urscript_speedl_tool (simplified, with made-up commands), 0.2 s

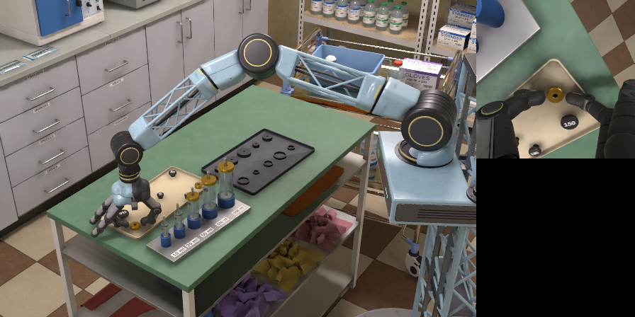R -325 1285 1653, 0 100 0, -98 0 -20, 34, tips 0 -30 158, 30 122 159, 0 27 160, -30 125 157. Camera 1300, 0 53 85, 100 0 0

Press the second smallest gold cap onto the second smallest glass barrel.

speedl(in_tool([0.000, 0.000, 0.000, 0.00, 0.00, 0.00]), a=5)
rq_move(202)
set_thumb([0.000, 0.008, -0.001])
set_index([0.000, -0.001, 0.006])
set_middle([0.000, -0.012, 0.002])
set_ring([0.000, 0.000, 0.000])
